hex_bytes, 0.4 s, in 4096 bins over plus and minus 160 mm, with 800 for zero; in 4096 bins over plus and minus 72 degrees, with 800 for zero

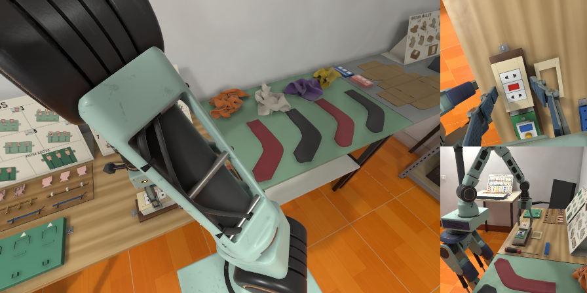R -222 614 318, -1 100 0, -40 0 92, 77. Base. Camera 688, 0 76 65, 100 0 0

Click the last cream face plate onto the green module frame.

7B88E96D8800800800712800800800
